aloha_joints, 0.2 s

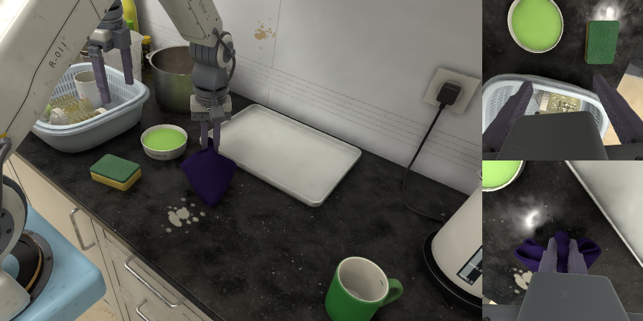R joints -11 45 97 0 38 -33, 736 -98 72, 0 0 -100, 69 -72 0, 11. L joints -11 24 112 0 45 -59, 668 113 182, 0 0 -100, -94 -34 0, 80. Torso joints 720. Camera 274 -501 561, 64 44 -64, 61 -79 7
[-0.185, 0.411, 1.948, -0.003, 0.783, -1.034, 1.00, -0.189, 0.794, 1.691, -0.003, 0.661, -0.575, 0.14, 0.720]

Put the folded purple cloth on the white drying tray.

[-0.185, 0.412, 1.948, -0.003, 0.783, -1.034, 1.00, -0.175, 0.765, 1.675, 0.028, 0.674, -0.613, 0.07, 0.720]
